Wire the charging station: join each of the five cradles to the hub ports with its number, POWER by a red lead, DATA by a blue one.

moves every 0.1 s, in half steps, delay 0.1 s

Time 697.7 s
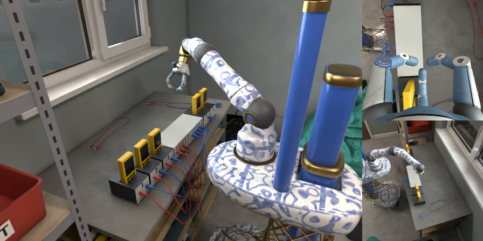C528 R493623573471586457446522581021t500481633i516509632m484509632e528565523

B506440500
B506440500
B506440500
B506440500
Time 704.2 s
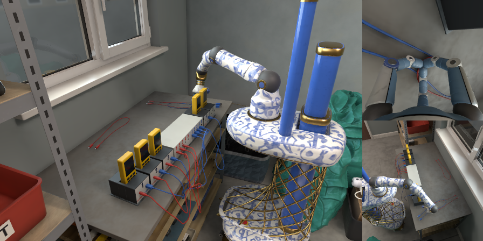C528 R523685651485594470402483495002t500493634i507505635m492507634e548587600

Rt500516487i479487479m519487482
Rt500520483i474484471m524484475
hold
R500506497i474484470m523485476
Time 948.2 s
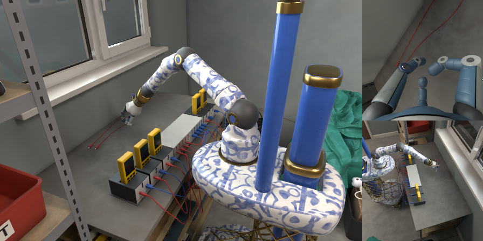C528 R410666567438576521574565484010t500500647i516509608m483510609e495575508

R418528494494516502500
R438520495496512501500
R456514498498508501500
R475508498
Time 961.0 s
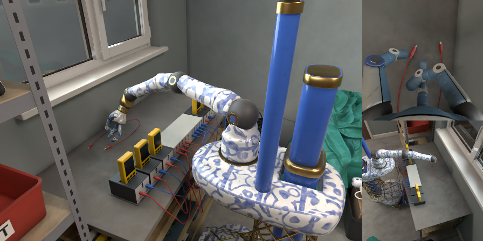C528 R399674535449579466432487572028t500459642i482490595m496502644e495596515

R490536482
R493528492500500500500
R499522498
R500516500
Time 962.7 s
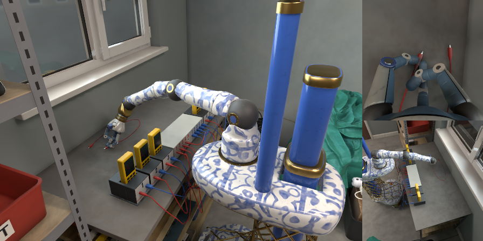C528 R397682533450579466432487572013t500484639i482490595m496505645e493602514

Rm500493497
Rm501490496
Rm502488496
Rm503486496
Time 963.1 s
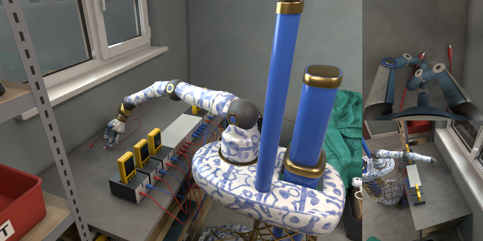C528 R397682533450579466432487572013t500484640i482490595m495504644e493602514

Rt500511500m501498501
Rt500517498m501498501
Rm501497500
R500502500m501492498
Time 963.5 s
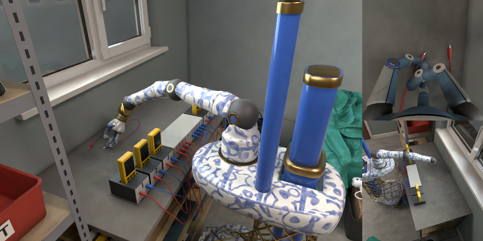C528 R397682533450579466432487572011t500490643i482490595m496508646e493602514

Rt500510495m501485495
Rm501482493
hold
hold
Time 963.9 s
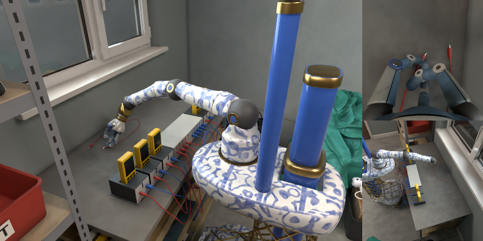C528 R397682533449579466432487572011t500490644i482490595m496508646e493602514

hold
hold
Rt500496499m500489497
Rt500494499m501484495
Rt500492499m502482493
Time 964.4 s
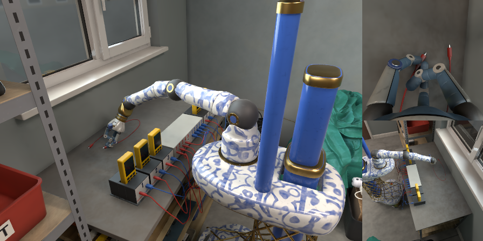C528 R397682533449579466432487572012t500485644i482490595m496505645e493602514

Rt500498498m503482492
Rt500507496m503484493
Rt500518492m502487495
hold
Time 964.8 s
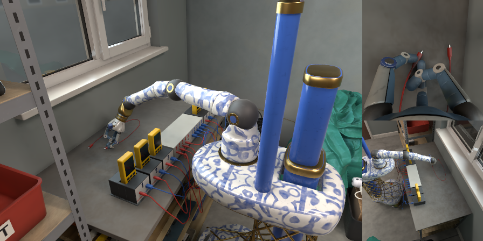C528 R397682533449579466432487572014t500481643i482490595m496500644e493602514

Rm500503501
Rm501503500
Rm502502499
Rm501494497
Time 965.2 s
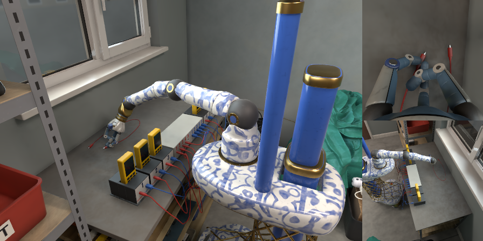C528 R397682533450579466432487572012t500490640i482490595m497510645e493602514

Rm501486496
Rt500493500m502482494
Rt500486501m504481493
Rt500487500m504481493
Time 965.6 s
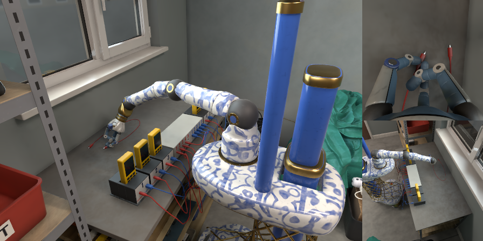C528 R397682533450579466432487572012t500481641i482490595m498501643e493602514

Rt500487499m501484494
Rt500488498m497491499
Rt500488498m492502505
Rt500492497m488517511
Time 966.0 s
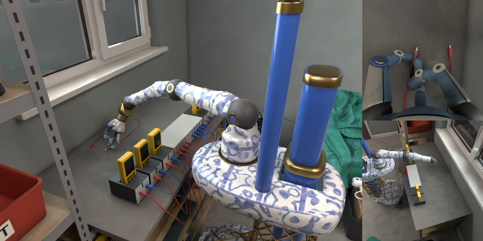C528 R397682533450579466432487572029t500465640i482490595m501489638e493602514

Rt500501500m490523511
Rt500506502m495518506
Rt500507502m500509501
Rm502500498
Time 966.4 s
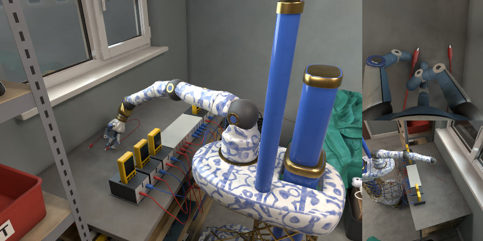C528 R397682533450579466432487572028t500467641i482490595m494510647e493602514

Rt500501501m504492495
Rm503491496
Rt500501500m501494498
R500496500t500501500m500498501
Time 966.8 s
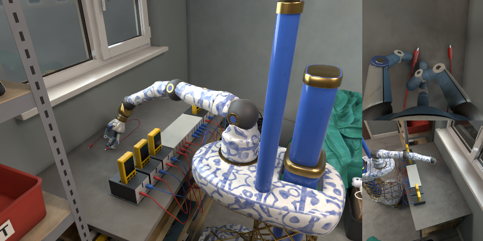C528 R397682533450579466432487572022t500468641i482490595m497502643e493602514

R500492500
hold
hold
hold
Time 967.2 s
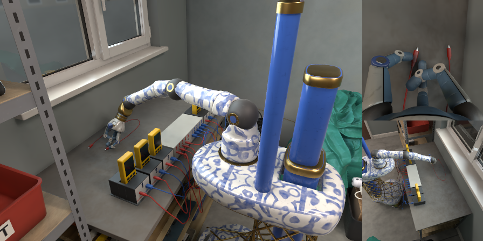C528 R397681533450579466432487572021t500469641i482490595m497502644e493602514

Rt500493501
hold
Rt500494500
hold
hold
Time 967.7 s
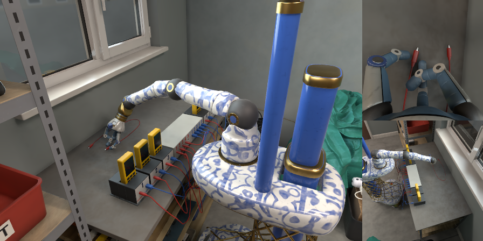C528 R397681533450579466432487572026t500462642i482490595m497502644e493602514

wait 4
R500502500
R500504500
R500506500
R500506500
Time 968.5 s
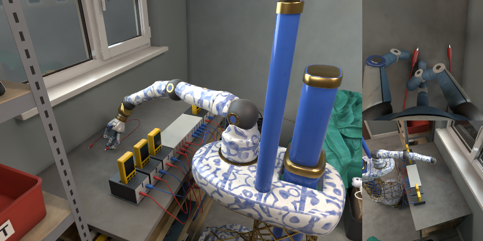C528 R397682533450579466432487572026t500462642i482490595m497502644e493602514

hold
Rt500502498
Rt500503498
hold
hold
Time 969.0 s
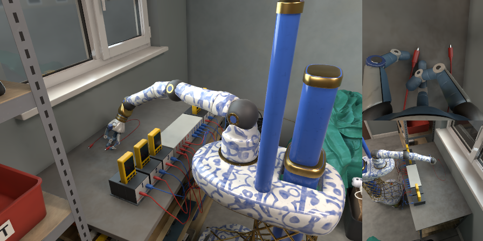C528 R397683533450579466432487572024t500465640i482490595m497502644e493603514

R500500497500492500500
R499500496500486500500
R498500494500484500500
R498500494500486500500
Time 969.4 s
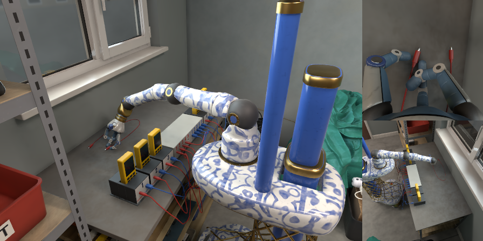C528 R397683532453579462426487566024t500465639i482490595m497502644e490609511

R500500497500490500500
R500502497500492500500
R503500497500494500500e489546478
R502500496500494500500e492532481
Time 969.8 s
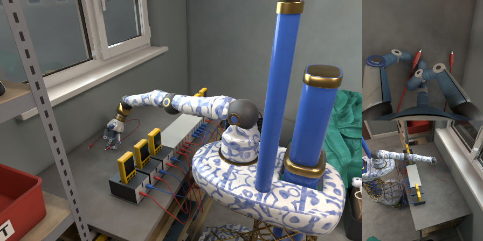C528 R397683531455580459422487561024t500465639i482490595m497502644e488618507

R503500497m499501500e497522487
Re498516489
hold
Rm499500500
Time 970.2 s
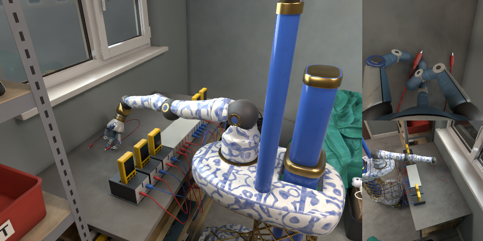C528 R397683531456580458421487560024t500465639i482490595m497503644e487622505

hold
hold
Rm498499501
Rt500501500
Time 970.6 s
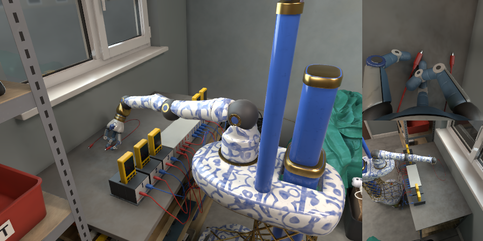C528 R398683531456579458421487560024t500465639i482490595m496502644e487622505

Rt500519500m498498501
Rt500513504
Rt500514503m498499501
Rt500516500
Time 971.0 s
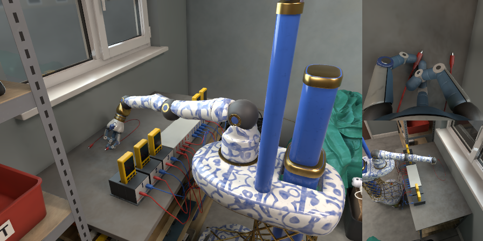C528 R398682531456579458421487560015t500479643i482490595m496502644e487622505

Rt500519497
Rt500516496m499498499
Rm500492497
Rm501486494
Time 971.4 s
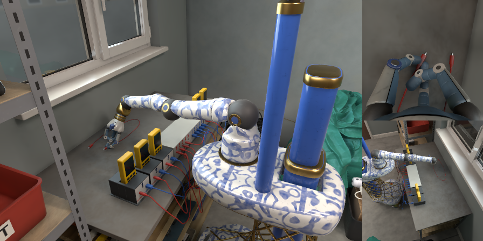C528 R398682531456579458421487560012t500489644i482490595m495509646e487622505

Rm504481492
Rm507479490
hold
hold
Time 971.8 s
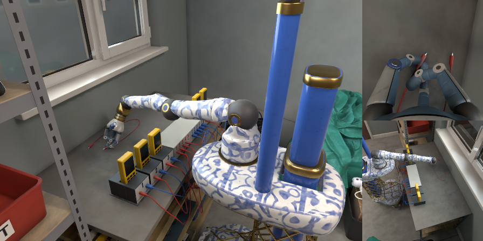C528 R398682531456579458421487560012t500488644i482490595m495508645e487622505

hold
hold
hold
hold
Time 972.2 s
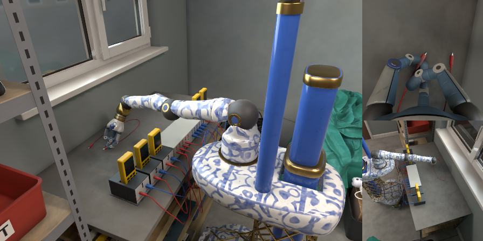C528 R398682531456579458421487560012t500487645i482490595m496507645e487622505

hold
R498480501498498501500e510452521
R504456502e523400546
R517438504
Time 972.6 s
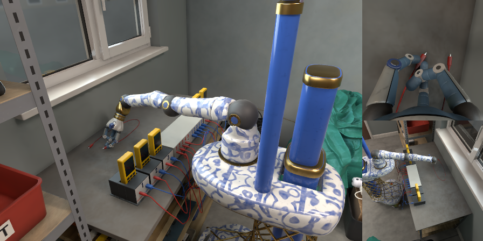C528 R398678531456579458421488559012t500486645i482490595m496506644e489612510

R523428499
R524440500
R521456500
R513476500
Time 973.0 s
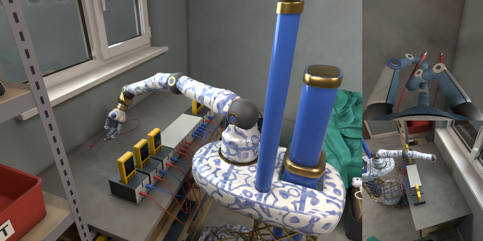C528 R403666531456579458421487559012t500486645i482490595m496506644e496592515

R504490499
hold
hold
R521488506499504498500
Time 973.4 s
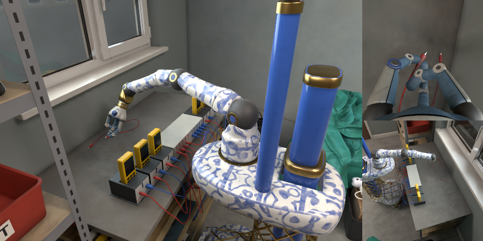C528 R403665531456579458420487559012t500486645i482490595m496506644e496591516

R547474512499508496500
R577456519496514495500
R593448523495516494500
R603442525493518492500
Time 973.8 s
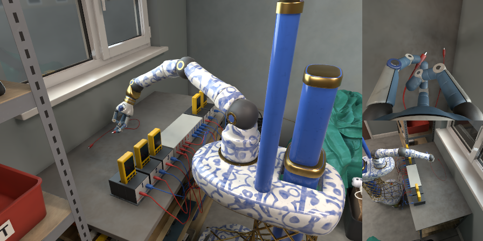C528 R418657535454580460426491567012t500486645i482490595m496506644e509574520

R609440525491518492500
R612438525491518492500
R610436527491518492500
R609436525492518494500
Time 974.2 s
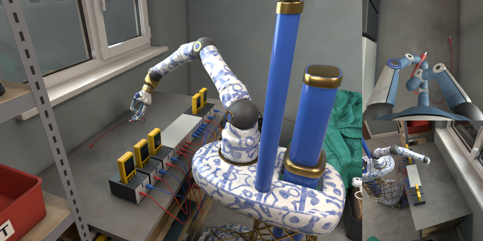C528 R442644540452580463437498578012t500486645i482490595m496506644e528556519

R609438525492518494500
R609436522490518495500
R609432522492518497500e572450467
R606428522493518498500
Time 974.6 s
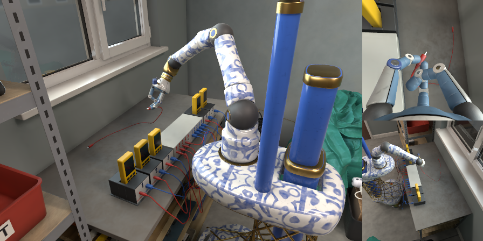C528 R466630545449579466449504586012t500486645i482490595m496506644e544543511

R603428519492516499500
R602424515492516499500
R601420513492516499500
R600418512492514499500
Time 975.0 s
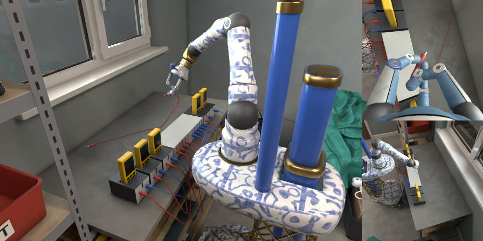C528 R488614548445578469461509592012t500486645i482490595m496506644e555534500

R598418510492514499500
R602418508490516501500
R605424505490516501500
R612446499486520499500
